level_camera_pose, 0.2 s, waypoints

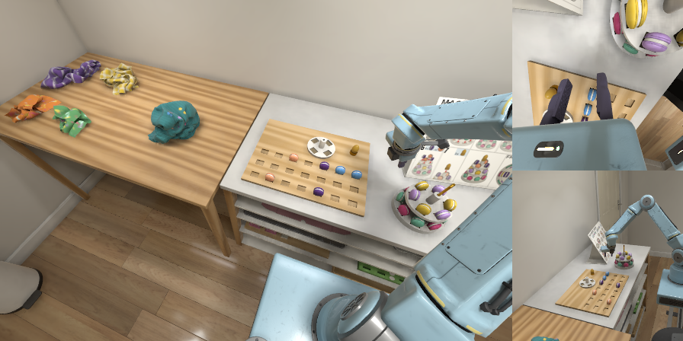R 478 571 431, 36 93 4, 13 0 -99, 40. Base. Camera 712, 0 82 58, 100 0 0
R619643358536593504513500401040 B500500500

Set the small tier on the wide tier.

R596645376550587504509500400040 B500499500
